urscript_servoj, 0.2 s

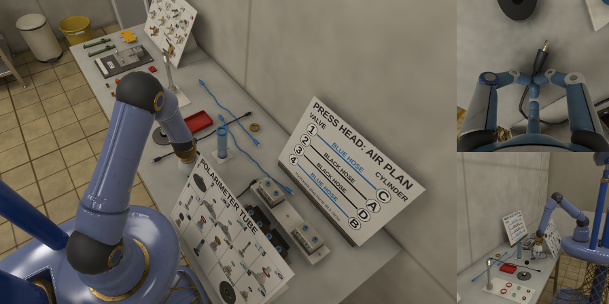R joints -37 46 2 118 -19 11 121, 390 252 12, 10 3 -99, 42 -91 1, 4, tips 0 -12 133, 9 5 134, -5 6 130. Torso joints 593. Base. Camera 201 -321 982, 30 51 -81, 86 -50 0
servoj([-0.6390, 0.7967, 0.0391, 2.0647, -0.3253, 0.1958, 2.1203])
rq_move(247)
set_thumb([0.000, -0.012, 0.133])
set_index([0.009, 0.005, 0.134])
set_middle([-0.005, 0.006, 0.130])
set_torso([0.593])
set_base([0.000, 0.000, 0.0000])

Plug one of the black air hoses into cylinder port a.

servoj([-0.6491, 0.8220, 0.0276, 2.0587, -0.3243, 0.1733, 2.1227])
rq_move(250)
set_thumb([0.000, -0.013, 0.132])
set_index([0.008, 0.004, 0.132])
set_middle([-0.010, 0.006, 0.132])
set_base([0.000, 0.000, 0.0003])
